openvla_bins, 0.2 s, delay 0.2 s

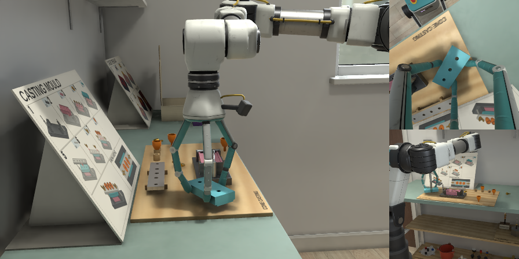R 21 120 808, 2 98 21, -82 14 -55, 59, tips 0 -39 199, 30 18 199, -30 18 199. Base. Camera 334, -2 -98 -22

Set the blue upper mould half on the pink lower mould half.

129 101 143 129 144 130 64 128 128 128 128 128 128 128 128 128 128 128 128
